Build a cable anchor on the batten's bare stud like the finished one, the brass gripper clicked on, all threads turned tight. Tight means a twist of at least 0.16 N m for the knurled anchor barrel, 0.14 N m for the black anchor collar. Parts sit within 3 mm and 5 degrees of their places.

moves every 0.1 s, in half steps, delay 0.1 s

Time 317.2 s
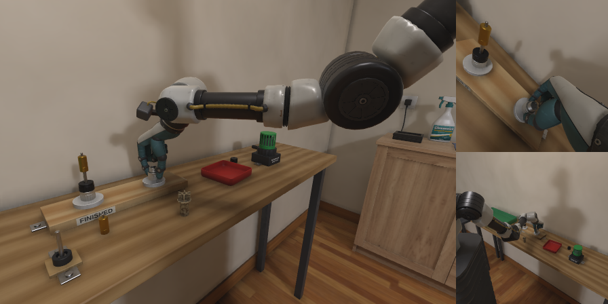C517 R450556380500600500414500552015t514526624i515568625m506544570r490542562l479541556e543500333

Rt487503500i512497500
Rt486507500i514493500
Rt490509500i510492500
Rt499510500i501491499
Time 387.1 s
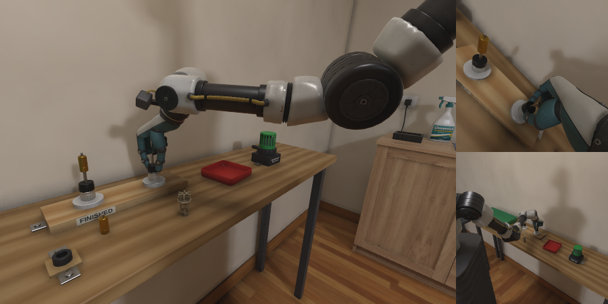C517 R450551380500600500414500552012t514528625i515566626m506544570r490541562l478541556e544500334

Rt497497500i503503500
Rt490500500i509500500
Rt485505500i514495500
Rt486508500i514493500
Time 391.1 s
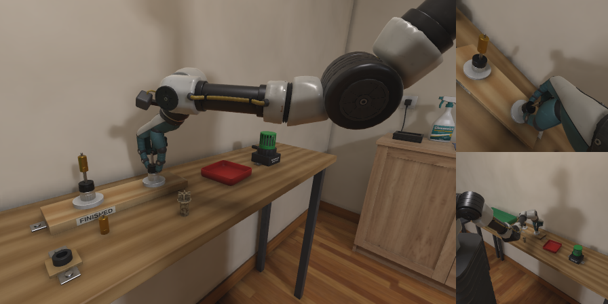C517 R450551380500600500414500552015t515527624i516568625m506544570r490541562l478541556e544500334

Rt489501500i510499500
Rt485506500i514494500
Rt487508500i513492500
Rt494509500i505492499
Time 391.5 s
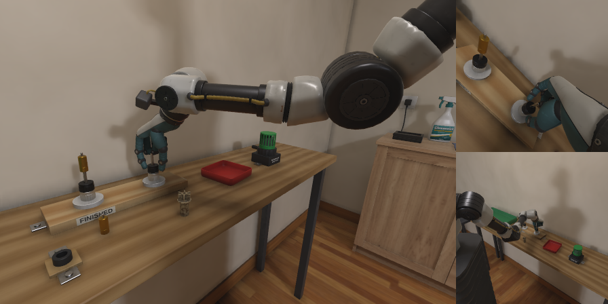C517 R450551380500600500414500552013t502527624i528567626m506544570r490541562l478541556e544500334

Rt503511500i498490499
Rt509512499i494489497
Rt511508500i495492498
Ri495493498
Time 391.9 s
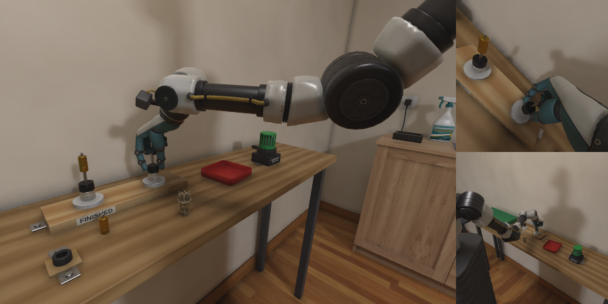C517 R450551380500600500414500552001t500535624i529559625m506544570r490541562l478541556e544500334

Rt510506499
Rt510506498i494493497
Rt511507498i493493497
Rt512508497i493493496
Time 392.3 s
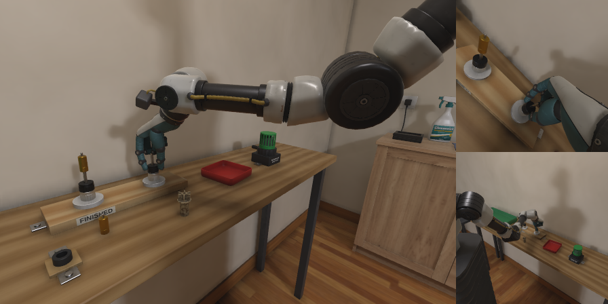C517 R450551380500600500414500552006t504532625i526561626m506544570r490541562l478541556e544500334

Rt512509497i494492497
Rt511511497i495491497
R502496496t509511497i496490497
Rt503500500i496501500
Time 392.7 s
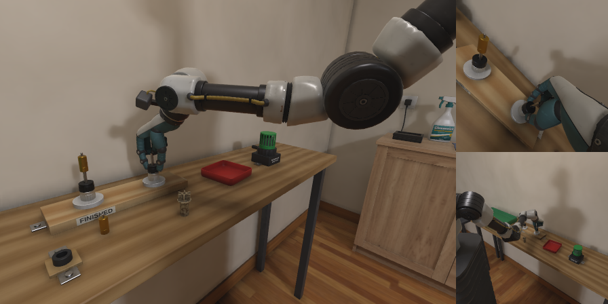C517 R450551381500600500414500552011t512529625i518565626m506544570r490541562l478541556e544500334

Rt502497500i498503500
Rt501495500i499505500
Rt498497500i502504500
Rt492499500i508501500
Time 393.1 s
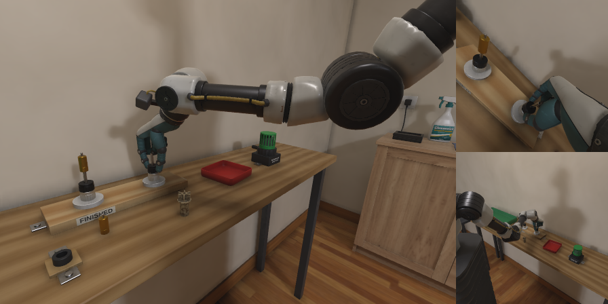C517 R450551380500600500414500552017t514525625i515570626m506544570r490541562l478541556e544500334

Rt486504500i513496500
Rt485507499i514493499
Rt491509499i509492499
Rt500510500i501491499
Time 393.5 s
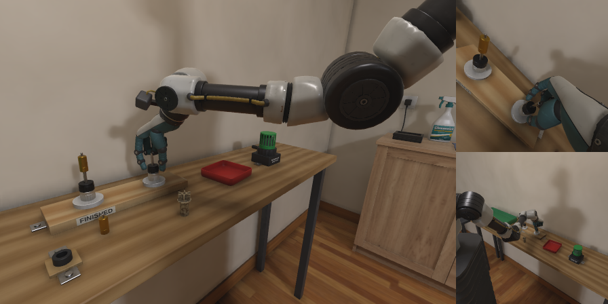C517 R450551380500600500414500552011t499529624i530565625m506544570r490541562l478541556e544500334

Rt507511499i495489498
Rt509511499i493489497
Rt510507499i495493498
hold
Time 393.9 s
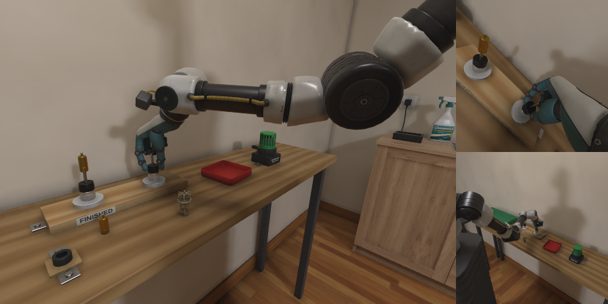C517 R450551380500600500414500552002t500535624i528559625m506544570r490541562l478541556e544500334

Rt511506499i495493498
Rt511507498i494493497
Rt512508498i494493497
Rt512509497i494492496
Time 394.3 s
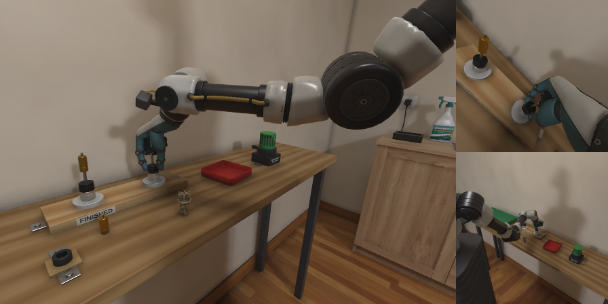C517 R450551380500600500414500552007t505531625i524562626m506544570r490541562l478541556e544500334

Rt511510497i494491497
R502496498t510511497i495491497
Ri497490497
Rt502499500i497502500
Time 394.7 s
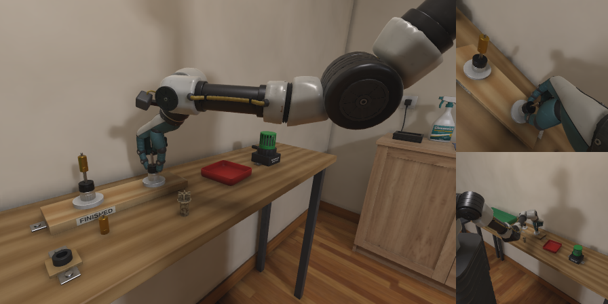C517 R450551380500600500414500552011t513529625i517565626m506544570r490541562l478541556e544500334

Rt501496499i499505500
Rt499495499i500505500
Rt495498500i506502500
Rt488502500i511498500
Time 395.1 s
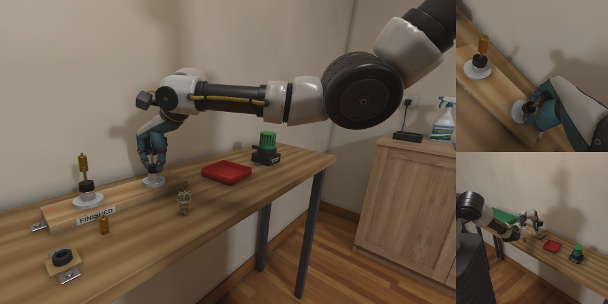C517 R450551380500600500414500552017t514525624i515570626m506544570r490541562l478541556e544500334

Rt485506500i515494500
Rt488508500i511492500
Rt496509500i504492499
Rt505511499i497490498
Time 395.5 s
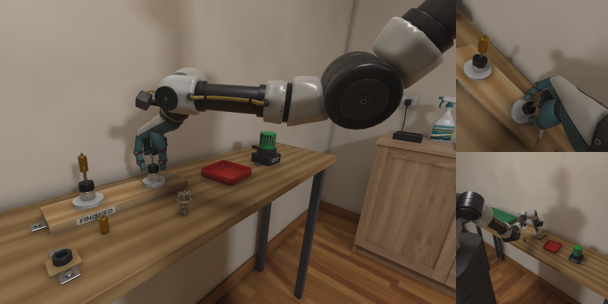C517 R450551380500600500414500552009t498530625i531563626m506544570r490541562l478541556e544500334

Rt509512499i493488497
Rt510507500i494492498
Ri495493498
Rt510507499i495493497
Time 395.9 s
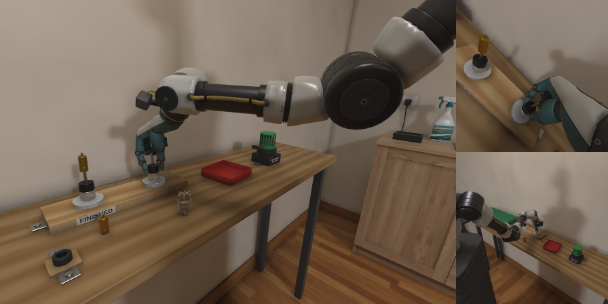C517 R450551380500600500414500552003t501534625i528559625m506544570r490541562l478541556e544500334

Rt511507498i495493497
Rt512508498i494493497
Rt512508497i494493497
Rt511510497i493492497
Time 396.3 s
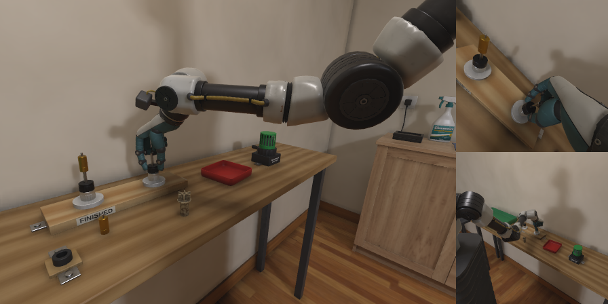C517 R450551380500600500414500552008t506530625i523563626m506544570r490541562l478541556e544500334

Rt510511497
Rt509512497i497490497
Rt503500499i497501499
Rt501497499i498504500
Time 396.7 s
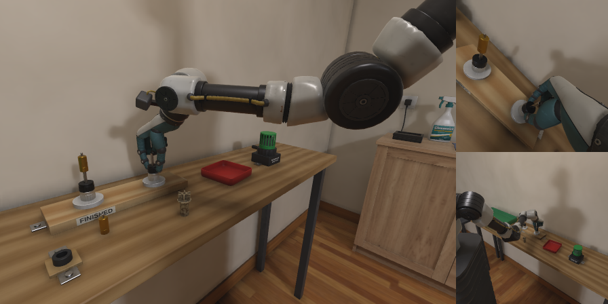C517 R450551381500600500414500552011t514529625i516565626m506544570r490541562l478541556e544500334

Rt500495499i499505500
Rt497497500i503503500
Rt491500500i510500500
Rt486505500i514495500
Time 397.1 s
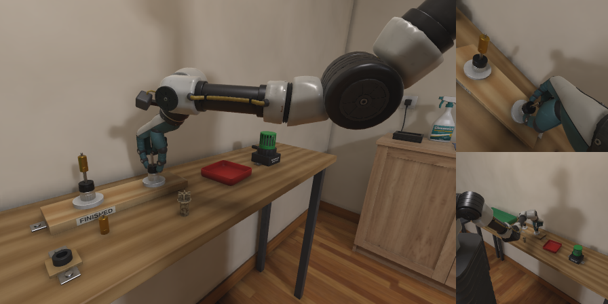C517 R450551380500600500414500552017t511525624i519570626m506544570r490541562l478541556e544500334

Rt486508500i514493500
Rt493509500i507492500
Rt501510500i499491499
Rt508512499i494489497
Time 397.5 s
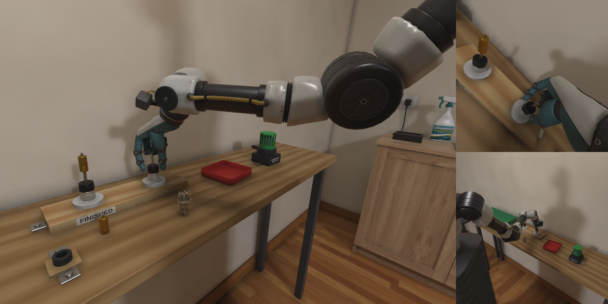C517 R450551380500600500414500552006t498532625i532562626m506544570r490541562l478541556e544500334

Rt509511499i493489497
Rt510507500i495493498
Rt510506499
Rt511506499i495493497
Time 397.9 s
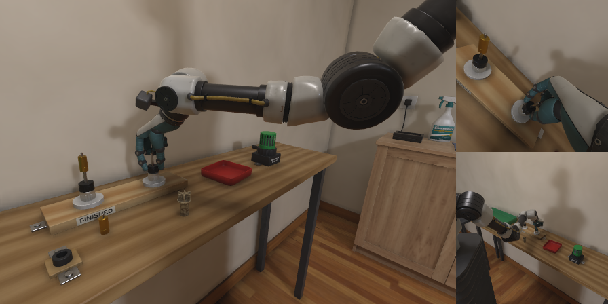C517 R450551380500600500414500552002t501535625i528560626m506544570r490541562l478541556e544500334

Rt512507498i494493497
Rt512507497i493493496
Rt512509497i493492497
Rt511510497i494491497
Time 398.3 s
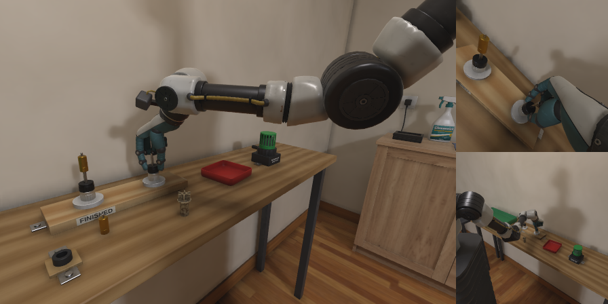C517 R450551380500600500414500552009t507530625i522563626m506544570r490541562l478541556e544500334

Rt510511497i496490497
hold
Rt502498500i498503500
Rt501495500i499505500
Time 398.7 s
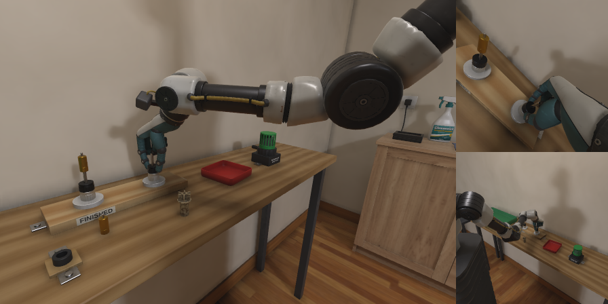C517 R450551381500600500414500552011t515529625i516565626m506544570r490541562l478541556e544500334

R502496496t499496500i501505500
Rt493498500i506502500
Rt487503500i512497500
Rt484507500i514493500
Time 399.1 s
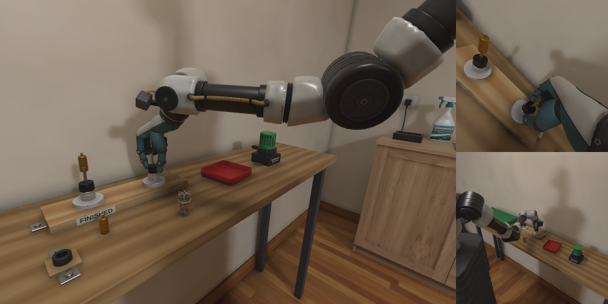C517 R450551380500600500414500552018t511525625i519570626m506544570r490541562l478541556e544500334

Rt489509499i510492499
Rt498510499i503492499
Rt506511499i496490498
Rt510511499i494489497
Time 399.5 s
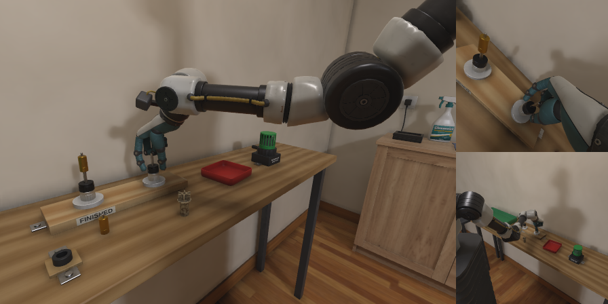C517 R450551380500600500414500552003t499534624i531560625m506544570r490541562l478541556e544500334

Rt510507500i495492498
Ri495493498
Rt510506499i494493498
Rt511506498i494493497
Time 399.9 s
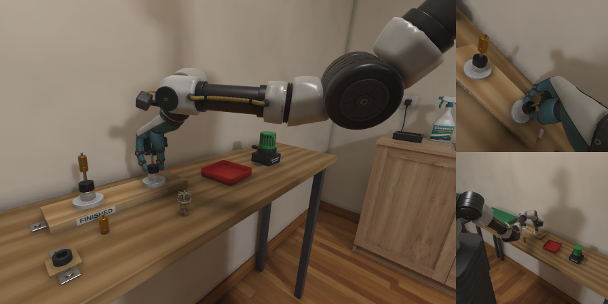C517 R450551380500600500414500552003t502535625i528560626m506544570r490541562l478541556e544500334

Rt512507498i494493497
Rt512508497i493492496
Rt512509497
Rt511511497i495490497
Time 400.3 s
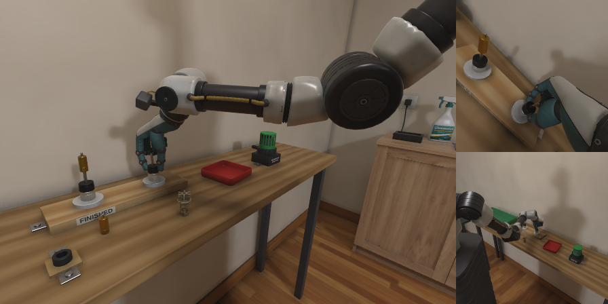C517 R450551380500600500414500552010t508530625i521564626m506544570r490541562l478541556e544500334

hold
Rt503499500i497501500
Rt501496500i499504500
Rt500495499i500505499
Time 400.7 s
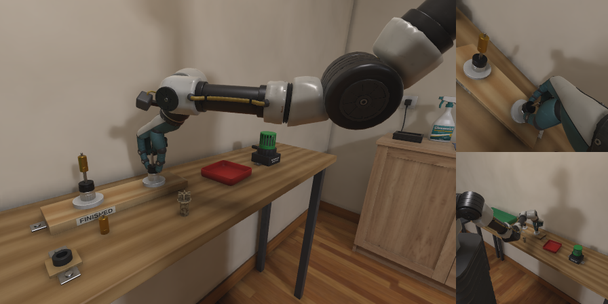C517 R450552380500600500414500552012t514528625i515567626m506544570r490541562l478541556e544500334

Rt496497499i504503499
Rt489501500i510499500
Rt485506500i514494500
Rt486508500i512492500
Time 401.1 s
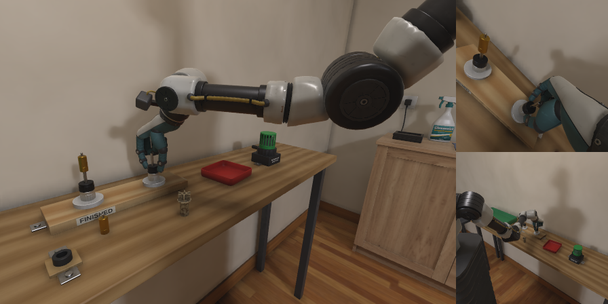C517 R450551380500600500414500552017t507525624i522569625m506544570r490541562l478541556e544500334

Rt494509500i505492500
Rt503510500i498491499
Rt509512499i494489497
Rt511507500i495491498
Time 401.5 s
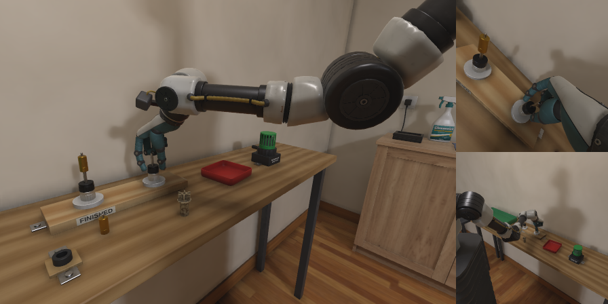C517 R450551380500600500414500552002t499535625i529559625m506544570r490541562l478541556e544500334

Ri495493498
Rt510506499
Rt510506498i494493497
Rt511507498i494493497
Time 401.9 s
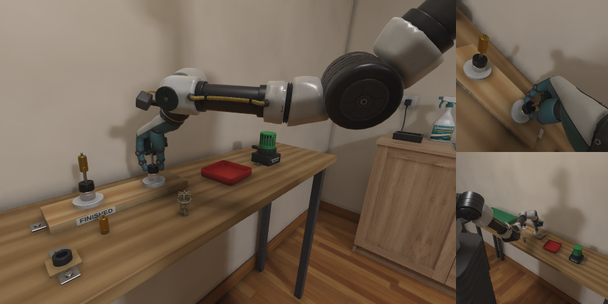C517 R450551380500600500414500552004t502534625i527560626m506544570r490541562l478541556e544500334

Rt512508497i493493496
Rt512509497i494492496
Rt512510497i495491497
Rt510511497i496490497
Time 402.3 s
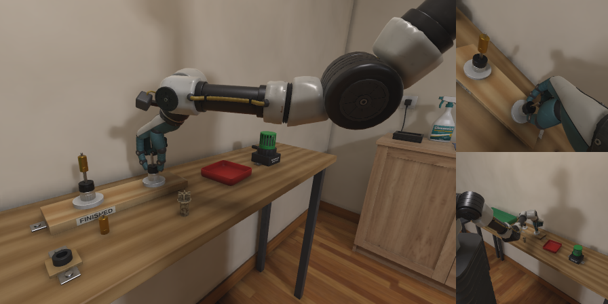C517 R450552380500600500414500552010t509530625i520565625m506544570r490541562l478541556e544500334

Rt504499500i496500500
Rt502497500i498503500
Rt500495500i499504500
Rt498497500i502503500
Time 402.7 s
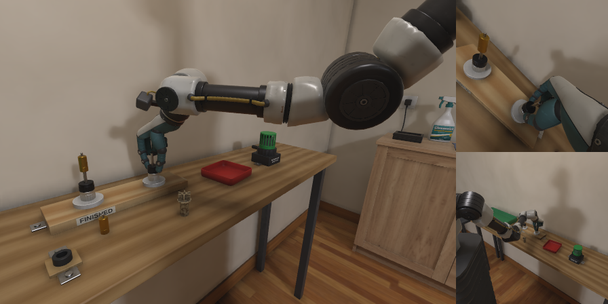C517 R450551380500600500414500552014t514527625i515568626m506544570r490541562l478541556e544500334

Rt492499500i508501500
Rt486504500i513496500
Rt485507500i514493500
Rt491509499i509492499
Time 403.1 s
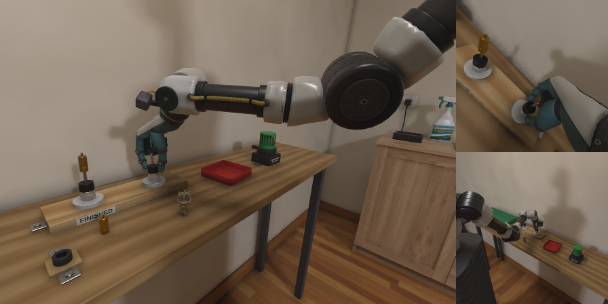C517 R450551380500600500414500552015t504526625i525568626m506544570r490541562l478541556e544500334

Rt500510499i501491499
Rt507512499i495489498
Rt509511499i493489497
Rt510507500i495493498
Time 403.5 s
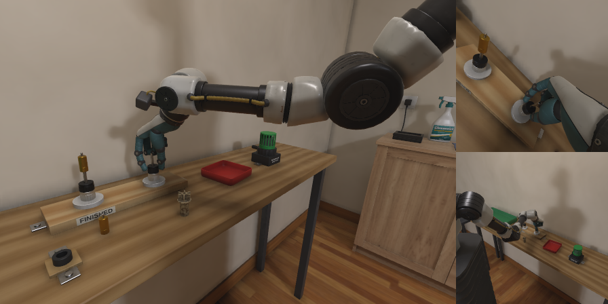C517 R450551380500600500414500552001t500535624i529559625m506544570r490541562l478541556e544500334

Rt510506499
Rt511506499i495493497
Rt511506498i494493497
Rt512507498i493493497
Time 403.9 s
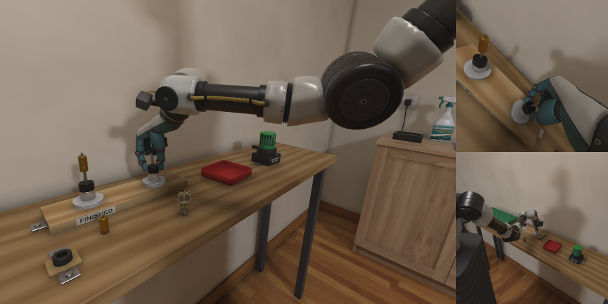C517 R450551380500600500414500552004t503533625i526561626m506544570r490541562l478541556e544500334

Rt512508497i493492496
Rt512510497i494491497
Rt510511497i495490497
R502496498t508512497
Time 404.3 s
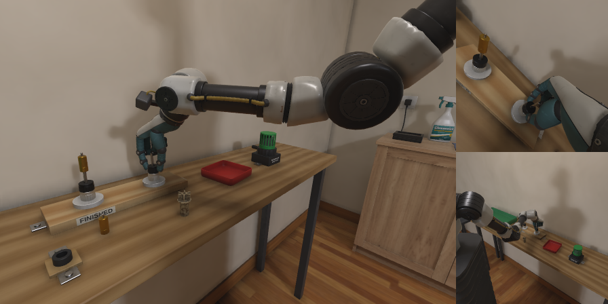C517 R450552380500600500414500552011t511529625i518565626m506544570r490541562l478541556e544500334

Rt502498500i498502500
Rt500495500i499504500
Ri501504500
Rt494498500i506502500
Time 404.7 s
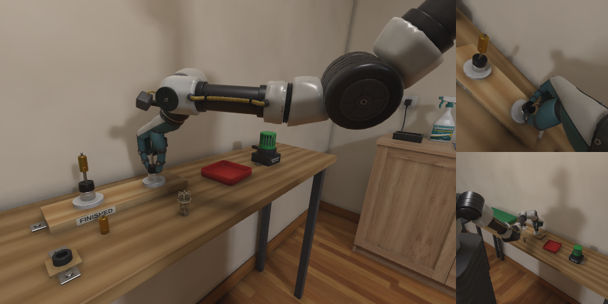C517 R450552380500600500414500552015t515526625i515568626m506544570r490541562l478541556e544500334

Rt488502500i512498500
Rt484506500i514494500
Rt488508499i511492499
Rt497509499i504492499
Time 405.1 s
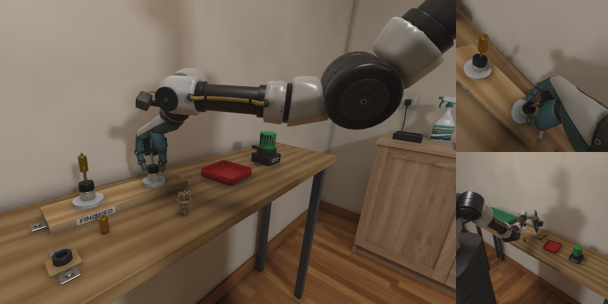C517 R450552380500600500414500552012t501528625i528566626m506544570r490541562l478541556e544500334

Rt505511499i497490498
Rt509512499i493489497
Rt510507500i495492498
Ri495493498
